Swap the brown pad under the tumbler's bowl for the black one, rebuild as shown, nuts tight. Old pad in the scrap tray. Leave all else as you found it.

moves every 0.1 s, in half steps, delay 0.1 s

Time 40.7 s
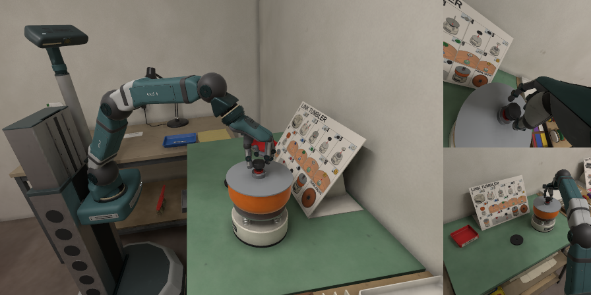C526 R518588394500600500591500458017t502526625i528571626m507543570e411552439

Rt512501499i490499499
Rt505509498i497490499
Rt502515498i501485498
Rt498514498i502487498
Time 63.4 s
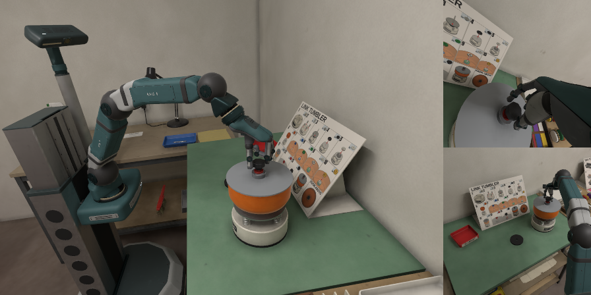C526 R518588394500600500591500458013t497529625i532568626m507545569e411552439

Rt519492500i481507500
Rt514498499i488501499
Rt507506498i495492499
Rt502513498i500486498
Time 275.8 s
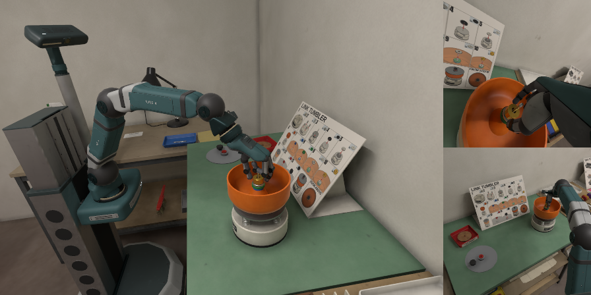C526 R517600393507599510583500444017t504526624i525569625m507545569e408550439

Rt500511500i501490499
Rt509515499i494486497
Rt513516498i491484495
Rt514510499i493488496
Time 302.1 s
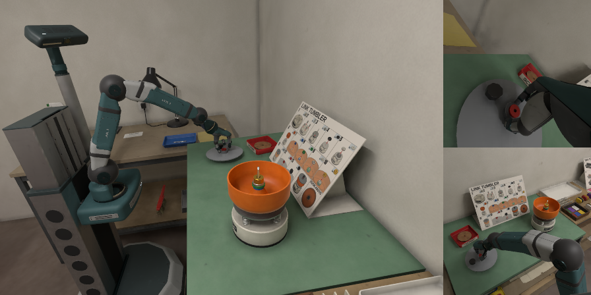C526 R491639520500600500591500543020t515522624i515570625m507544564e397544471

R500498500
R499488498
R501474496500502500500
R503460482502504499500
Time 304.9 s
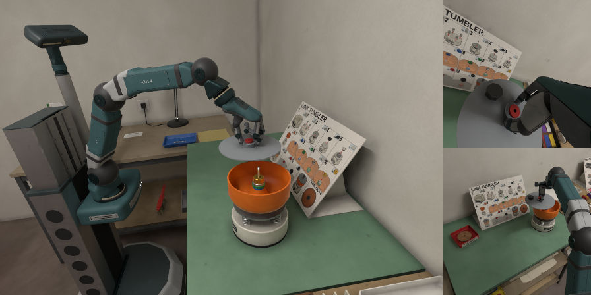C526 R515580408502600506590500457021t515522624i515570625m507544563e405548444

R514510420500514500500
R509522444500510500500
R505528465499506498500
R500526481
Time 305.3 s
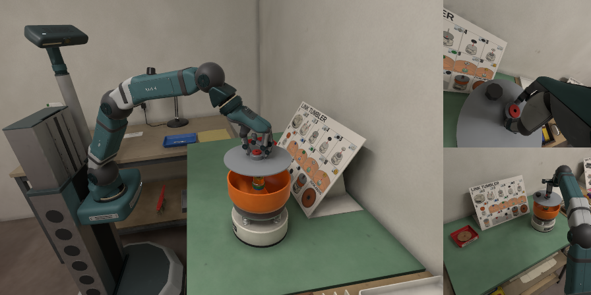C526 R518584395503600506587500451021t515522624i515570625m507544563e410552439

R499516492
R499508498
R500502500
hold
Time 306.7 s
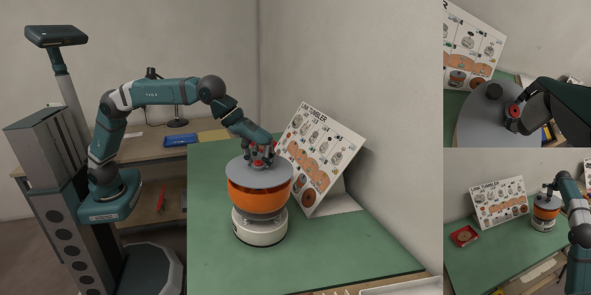C526 R518589394504600506587500450021t515522624i515570625m507544563e410551439

R498508501
R500508500
R500508500
R500510500
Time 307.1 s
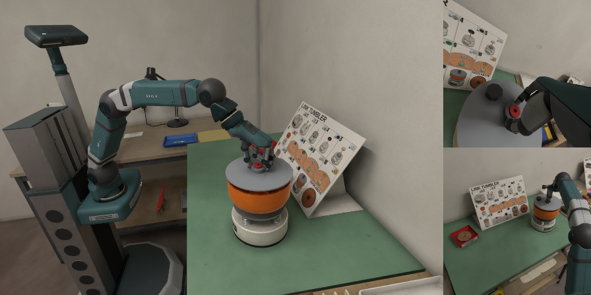C526 R518591394503600506587500450021t514522624i515570625m506545562e409551439

R500510500
R500508500
R500508500
R500508500
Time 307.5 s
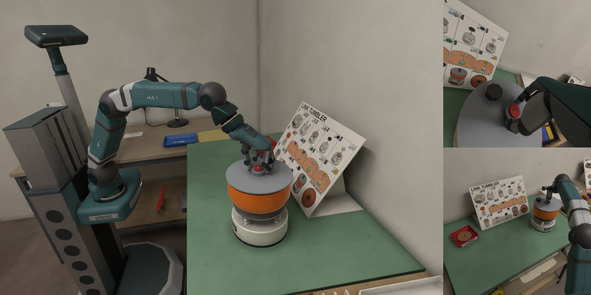C526 R518594394504600506587500450021t514522624i515570625m506545562e409551439

R500510500
R500508500
hold
hold
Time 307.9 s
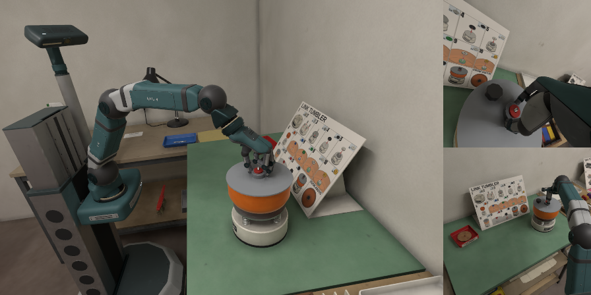C526 R518595394504600506587500450023t514521624i515571625m506545562e409551439

Rt501510498i502490498
R500498500t500501500i500499500
Rt500498500i500502500
R500498500t500496500i500504500
R500496500t500491500i500509500m500499502
R501496502t501491500i500509500m500499506
R506498511500498500500t501495500i500506500
R511498520499492503500m500500506
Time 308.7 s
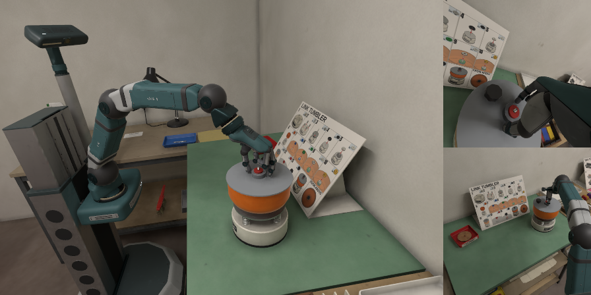C526 R518594394504600506587500450035t514513624i515580625m506544566e409551439

R519498534495486504500m500500506
R526498542495482504500
R529498545494482502500m500499504
R526498540494484502500
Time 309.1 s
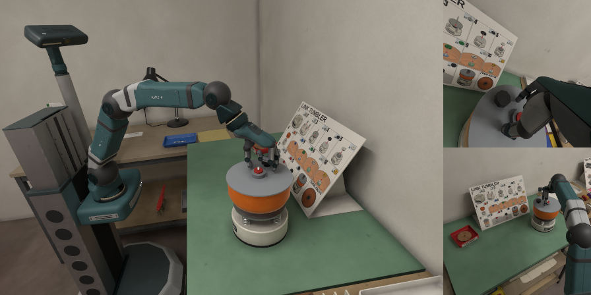C526 R523594401501600503592500460036t515512624i515581625m506544573e413552441

R518498530496488501500
R511500520498494501500
hold
hold
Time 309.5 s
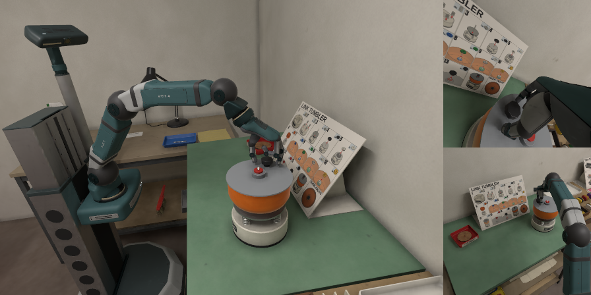C526 R526594406500600500594500466035t515512624i515581625m506543574e414553442

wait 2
Rt500512500i500488500
hold
Rt500511500i500488500
Rt500509500
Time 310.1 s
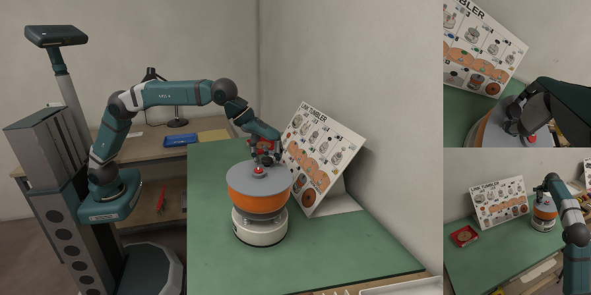C526 R526594407500600500594500466021t515522624i515571626m507543574e414553442

Rt500499500
Rt501505499i502491498m500500498
Rt501510497i502485496m500500497
Rt501514496i502485495m500500497
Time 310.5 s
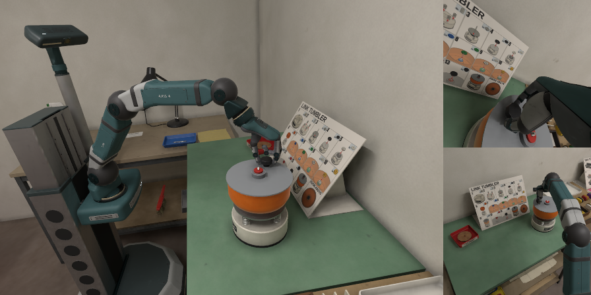C526 R526594407500600500594500466019t515522624i515568626m507543573e414553442

Rt502517496i502484496m500500497
Ri502485496m500500497
R500494500m500500497
R500484500m500500497
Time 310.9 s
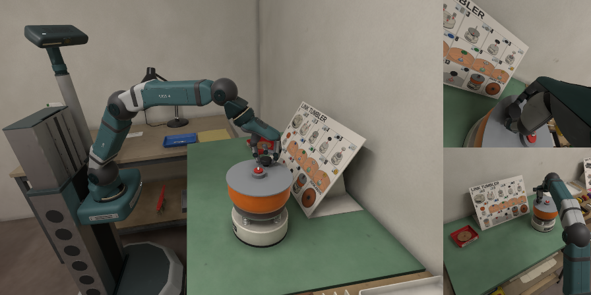C526 R526594407500600500594500466018t515523624i515567625m507543569e414553442

R497472497
R496464493m500500497
R488464481500504500500
R479474467500506500500m500500497
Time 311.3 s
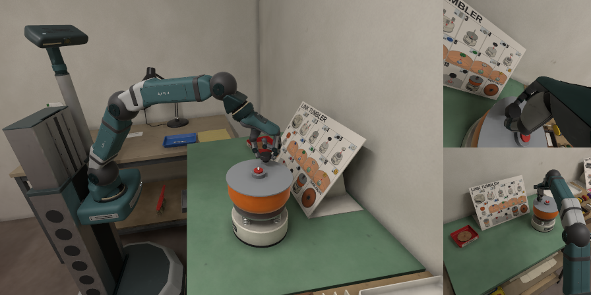C526 R525588406500600500594500466018t515523624i515567625m507543566e415554441

R471484457500508500500
R471496455500510500500
R475502462500508500500t501516496m500501499
R483502474
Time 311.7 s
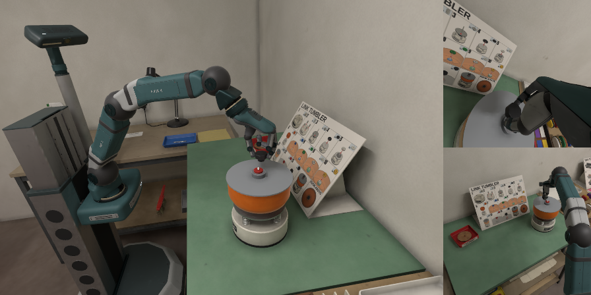C526 R520585397500600500592500460018t515523624i515567625m507543564e412552439

R491500486500502500500
hold
hold
hold
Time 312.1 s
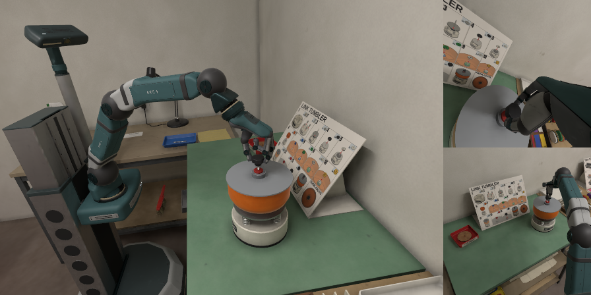C526 R518585395500600500591500459018t515523624i515567625m507544563e411552439

hold
R499502498
R501504497
R501506497500500500500
R499506498
R500506500
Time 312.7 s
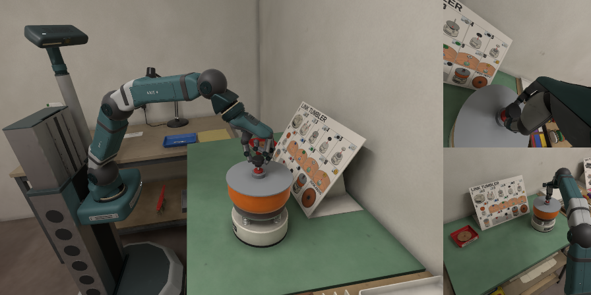C526 R518586394500600500591500459018t515523624i515567625m507544563e411552439

R500506500
R500508500
R500506500
hold
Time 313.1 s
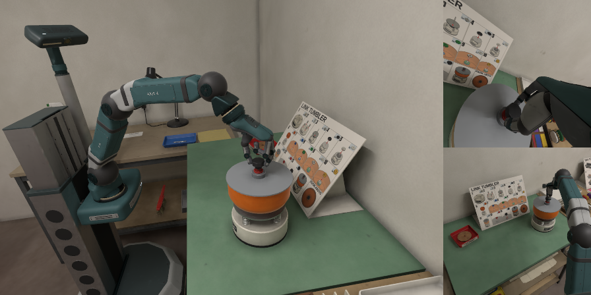C526 R518588394500600500591500459018t515523624i515567625m507544563e411552439

R500502500
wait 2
Rt501505499i501495499m500500501
Rt500496500i500504500m500500502
Rt498495500i502504500m500500503
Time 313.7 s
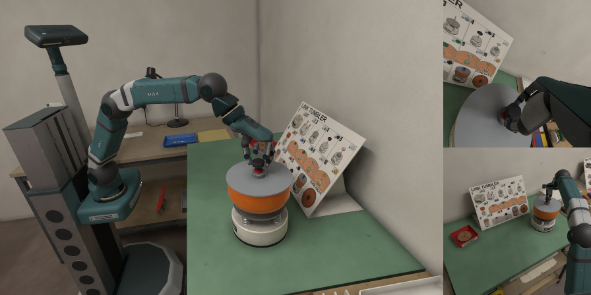C526 R518588394500600500591500459020t515522624i515569625m507544564e411552439

Rt492498500i508502500m500500503
Rt485503500i515497500m500500503
Rt482508500i516493500
Rt487509500i510492500
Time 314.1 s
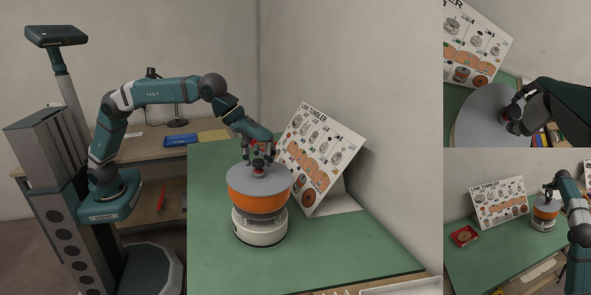C526 R518588394500600500591500459019t501522624i529568626m507544568e411552439

Rt497510500i503491499m500500501
Rt506512500i496489498
Rt510512499i493487497m500500501
Rt511507500i494491498m500500501
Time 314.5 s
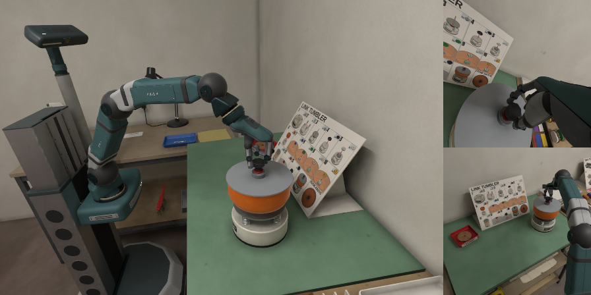C526 R518588394500600500591500459007t498531624i532560625m507544569e411552439

Ri494492498
Rt512506499i493493497
Rt513507499i492493497m500500501
Rt514507498i491493496
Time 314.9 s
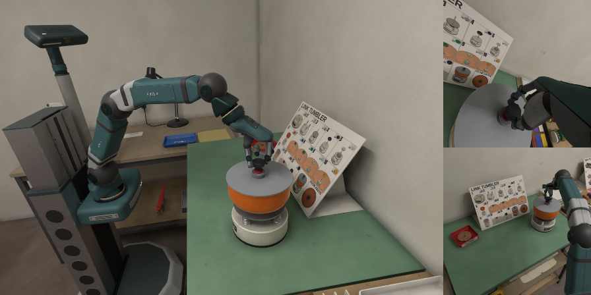C526 R518588394500600500591500459011t501527624i528563626m507544569e411552439

Rt514509497i491492496
Rt514510497i492491496
Rt513512497i493489497
Rt511513497i496489497
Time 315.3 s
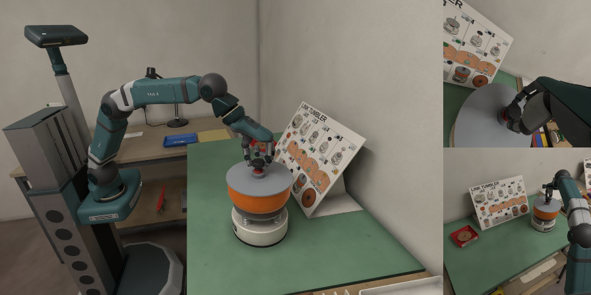C526 R518588394500600500591500459018t511523624i517567625m507544570e411552439

Rt506500500i497501500
Rt503496500i499504500
hold
Rt495497500i504502500
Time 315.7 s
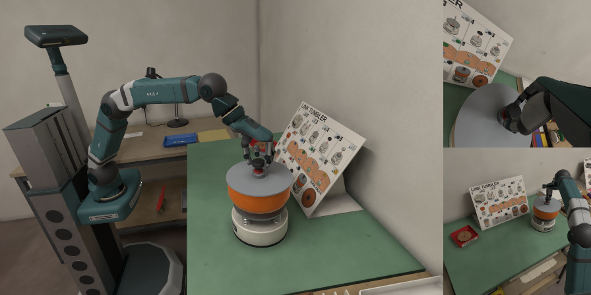C526 R518588394500600500591500459023t517520624i514571625m507544570e411552439

Rt486501500i512499500
Rt481506500i518494500
Rt483509499i516492500
Rt492510499i507491499
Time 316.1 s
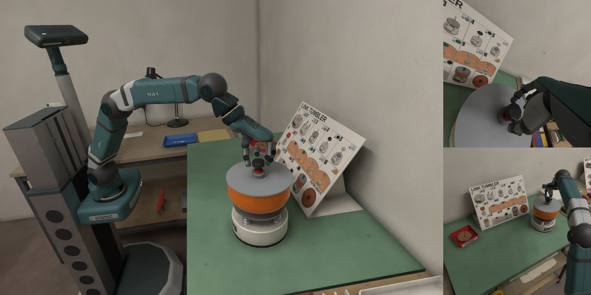C526 R518588394500600500591500459017t498524624i532567626m507544570e411552439

Rt502512500i498489499
Rt509513500i493487498
Rt511508501i494490498
Rt510507500i494492497
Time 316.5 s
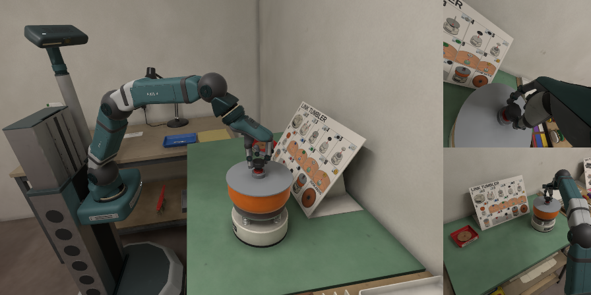C526 R518588394500600500591500459007t498531624i532560626m507544570e411552439

Rt511506499i493492496
Rt512506498i492493496
Rt514507498i492493496
Rt514508498i491492497
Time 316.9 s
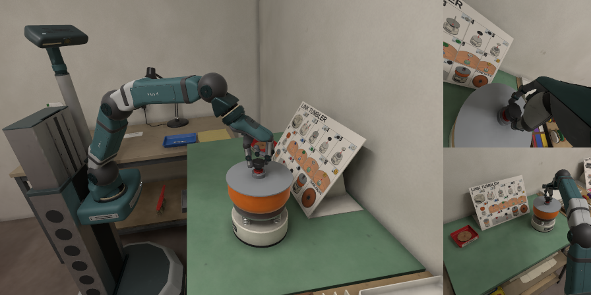C526 R518588394500600500591500459013t502527624i527564625m507544570e411552439

Rt514509498i491491497
Rt513511497i492490497
Rt512512497
Rt506500500i497500500
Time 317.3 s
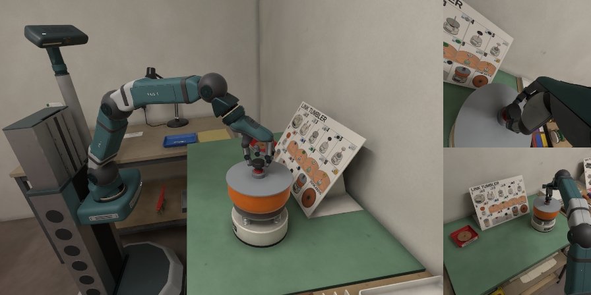C526 R518588394500600500591500459018t513523624i515568625m507544570e411552439

Rt504498500i499503500
Rt503496500i500504500
Rt499497499i502503499
Rt490499500i509501500
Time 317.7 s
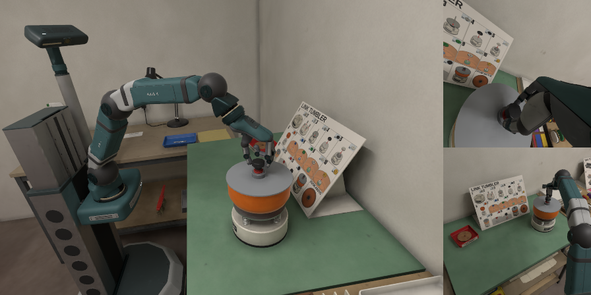C526 R518588394500600500591500459024t517519624i515571625m507544570e411552439

Rt482504500i516496500
Rt481509500i517492500
Rt488510500i510491500
Rt498511500i501490499
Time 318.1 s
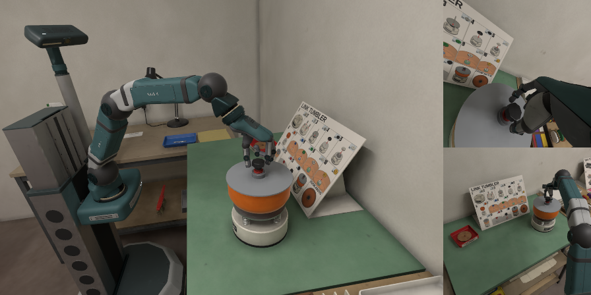C526 R518588394500600500591500459015t496525624i533565625m507544570e411552439

Rt507512500i495488498
Rt510512499i493488497
Rt510507500i494491498
Rt511507499i494492497
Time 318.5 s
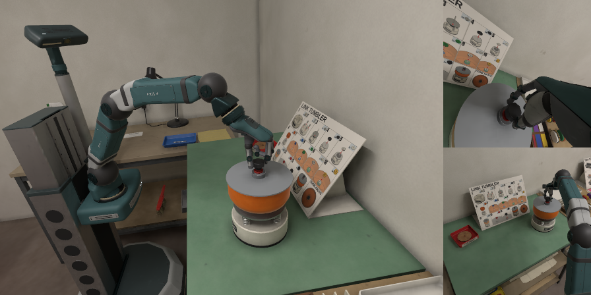C526 R518588394500600500591500459007t498530624i531560625m507544570e411552439

Rt512506499i493493497
Rt513507498i492493496
Rt514508498i491493497
Rt514509498i491492497
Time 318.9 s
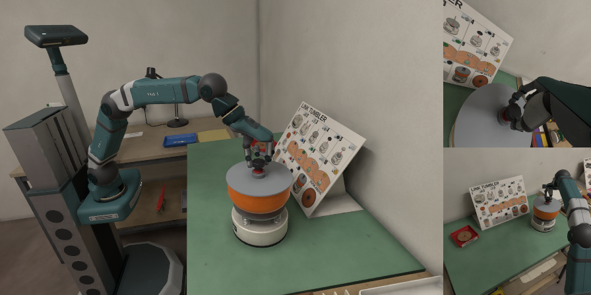C526 R518588394500600500591500459014t503526624i525565625m507544570e411552439

Rt514510497i492491497
Rt513512497i494489497
Rt511513497
Rt506499500i498502500
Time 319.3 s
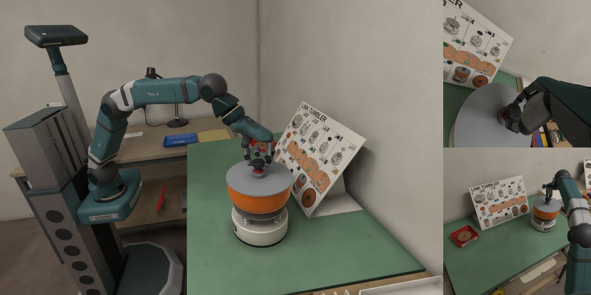C526 R518588394500600500591500459019t514523625i515568626m507544570e411552439

Rt503496500i499504500
Rt501496500i500504500
Rt493498500i506502500
Rt485502500i514498500
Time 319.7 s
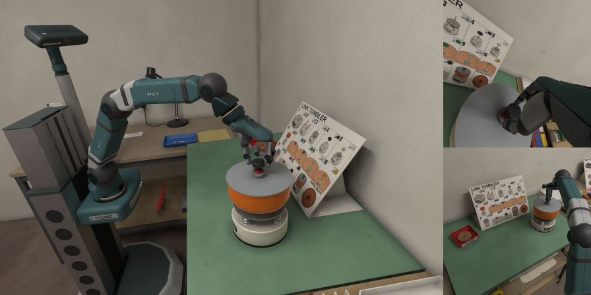C526 R518588394500600500591500459024t515519625i516572626m507544570e411552439

Rt481508499i518493499
Rt485510499i513491499
Rt494510499i505490499
Rt503511500i497489499
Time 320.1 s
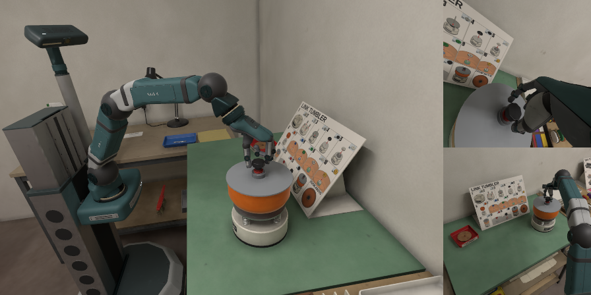C526 R518588394500600500591500459011t496528624i533563625m507544570e411552439

Rt509512500i493488498
Rt511508501i494491498
Rt511507500i494492497
Rt511506499i493492497
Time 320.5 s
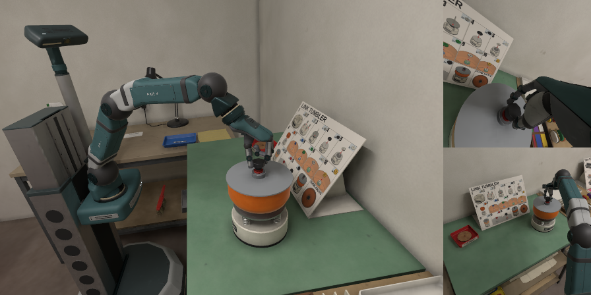C526 R518588394500600500591500459008t499530624i531561626m507544570e411552439

Rt512506499i492493497
Rt513507498i491493496
Rt514508498i491492496
Rt515510497i492491496
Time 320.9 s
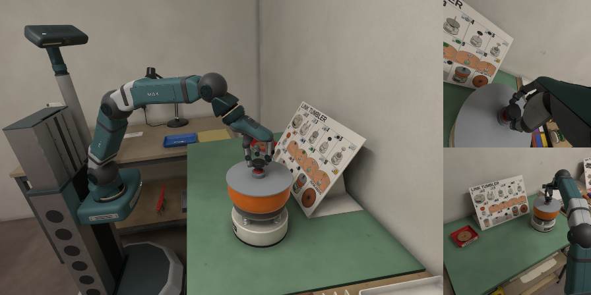C526 R518588394500600500591500459015t505525624i524566625m507544570e411552439

Rt514511497i493490497
hold
Rt506500500i497500500
Rt503497500i498503500
